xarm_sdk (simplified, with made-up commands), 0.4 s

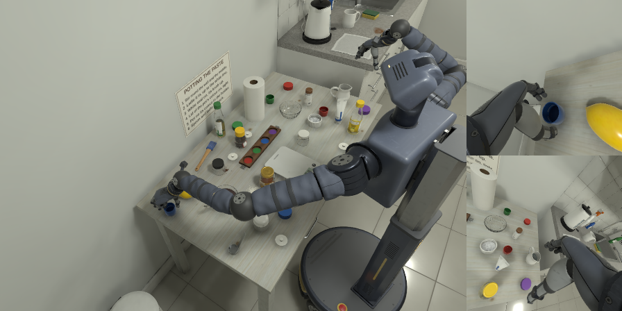R 440 -440 1108, 0 0 -100, 98 -21 0, 96, tips 15 -12 123, 21 106 124, 4 106 125, -13 107 122, -28 104 102. L 625 610 806, -1 0 -100, -71 -71 1, 66, tips 15 -6 124, 24 -87 125, 6 -87 125, -10 -41 66, -21 -39 60. Base. Camera -219 845 1957, 55 -40 -73, -64 -76 -7
right.set_servo_cartesian([439.9, -440.0, 1107.6, -179.9, -0.1, 78.0])
right.set_gripper_position(850)
right.move_thumb(15.0, -12.1, 123.0)
right.move_index(21.1, 105.7, 124.2)
right.move_middle(4.0, 106.4, 125.3)
right.move_ring(-12.5, 106.7, 121.6)
right.move_little(-28.2, 104.4, 102.2)
left.set_servo_cartesian([624.9, 610.0, 806.1, 179.7, 0.1, -45.0])
left.set_gripper_position(588)
left.move_thumb(15.0, -5.8, 124.3)
left.move_index(24.0, -87.1, 125.4)
left.move_middle(5.9, -87.3, 125.3)
left.move_ring(-9.8, -40.5, 65.7)
left.move_little(-21.1, -38.8, 59.7)
base.move(0.0, 0.0, 0.0)

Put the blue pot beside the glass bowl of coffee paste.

right.move_thumb(14.9, -12.0, 123.1)
right.move_index(21.1, 105.6, 124.3)
right.move_ring(-12.6, 106.7, 121.6)
left.set_servo_cartesian([624.1, 609.3, 775.7, 179.7, 0.2, -45.1])
left.move_thumb(15.0, -5.9, 124.3)
left.move_index(23.9, -87.7, 125.3)
left.move_middle(5.7, -87.1, 125.3)
left.move_ring(-9.8, -40.6, 65.7)
left.move_little(-20.9, -38.8, 59.7)
